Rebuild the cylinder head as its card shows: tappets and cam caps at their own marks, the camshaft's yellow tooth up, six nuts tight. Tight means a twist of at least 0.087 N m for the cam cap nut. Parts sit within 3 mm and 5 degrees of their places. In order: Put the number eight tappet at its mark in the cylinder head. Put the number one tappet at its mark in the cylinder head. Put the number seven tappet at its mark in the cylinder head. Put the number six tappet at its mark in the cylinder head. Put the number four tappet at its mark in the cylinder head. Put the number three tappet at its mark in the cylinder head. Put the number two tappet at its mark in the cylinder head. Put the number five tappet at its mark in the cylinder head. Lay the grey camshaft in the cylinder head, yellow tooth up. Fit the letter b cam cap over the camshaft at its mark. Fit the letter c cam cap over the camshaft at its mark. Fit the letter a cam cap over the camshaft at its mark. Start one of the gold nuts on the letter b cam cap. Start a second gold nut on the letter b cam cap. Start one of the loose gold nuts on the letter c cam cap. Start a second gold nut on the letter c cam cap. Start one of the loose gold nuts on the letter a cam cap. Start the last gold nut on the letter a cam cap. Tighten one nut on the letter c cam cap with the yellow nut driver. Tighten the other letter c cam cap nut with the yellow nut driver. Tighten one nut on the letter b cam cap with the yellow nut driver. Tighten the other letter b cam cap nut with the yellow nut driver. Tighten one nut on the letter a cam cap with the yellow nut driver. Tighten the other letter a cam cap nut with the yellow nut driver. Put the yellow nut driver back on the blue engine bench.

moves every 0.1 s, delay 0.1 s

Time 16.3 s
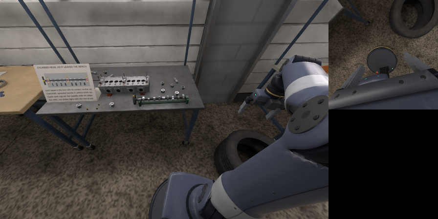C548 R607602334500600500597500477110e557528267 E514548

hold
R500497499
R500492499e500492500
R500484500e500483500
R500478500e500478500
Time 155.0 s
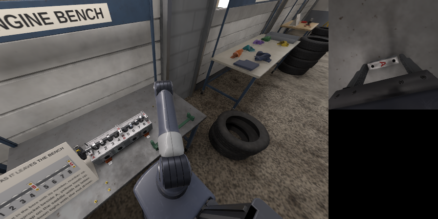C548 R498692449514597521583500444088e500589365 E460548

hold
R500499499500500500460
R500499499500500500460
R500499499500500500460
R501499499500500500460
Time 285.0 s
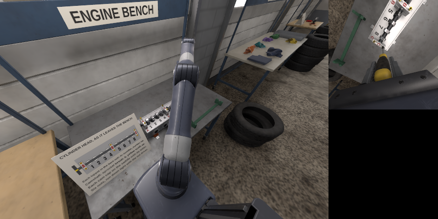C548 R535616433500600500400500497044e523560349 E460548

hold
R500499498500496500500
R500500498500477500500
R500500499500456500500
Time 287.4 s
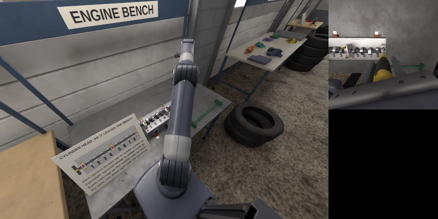C548 R535616433500600500535500594044e522559349 E460548

R500499499500444500500
R500500499500444500500
R500499498500444500500
R500499499500443500500
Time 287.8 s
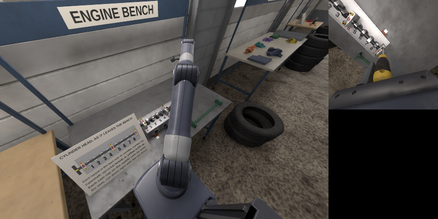C548 R535616433500600500454500589044e522560349 E460548

R500499499501444500500
R500500499501448500500
R500499498500468500500
R500499499500487500500
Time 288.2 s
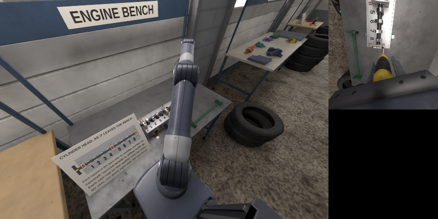C548 R535616433500600500408500539044e523559349 E460548

hold
hold
R500499499500501500460
R500499499500500500460
R500499499500500500460
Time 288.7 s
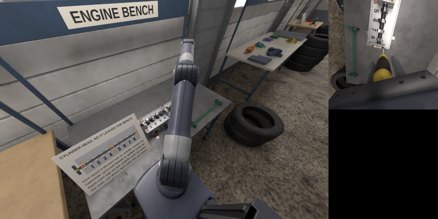C548 R535616433500600500407500537043e523559349 E460548

R500499499500500500466
R500499499500504500500
R500499499500525500500
R500499498500548500500
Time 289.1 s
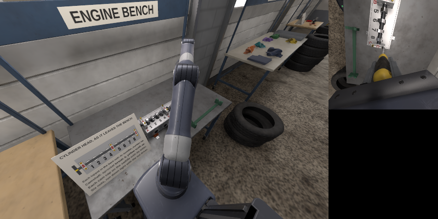C548 R535616433500600500408500539031e523560349 E460548

R500499498500559500500
R499499499500559500500
R499499499500560500500
R499499499500561500500
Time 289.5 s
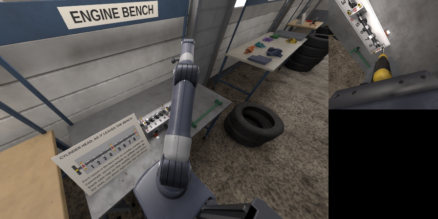C548 R535616433500600500473500596031e522559349 E460548

R500499499500560501500
R500499499500559501500
R499499499501559500500
R499499499501561500500
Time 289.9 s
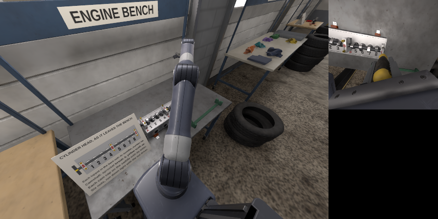C548 R535616433500600500549500587031e522560349 E460548

R500499499501560501500
R500499500501561501500
R499499500501560500500
R499499500501560500500
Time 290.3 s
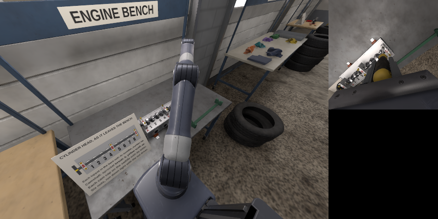C548 R535616433500600500600500505031e522560349 E460548

R500499499501560501500
R500499499501559501500
R500499500501560500500
R500499500501560500500
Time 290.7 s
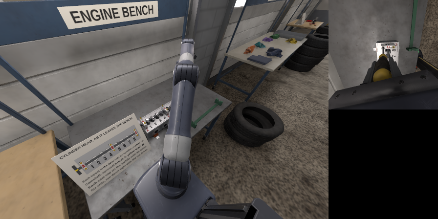C548 R535616433500600500566500424031e522560350 E460548

R500499499501560500500
R500499499501560500500
R500499500501560500500
R500499500501559500500
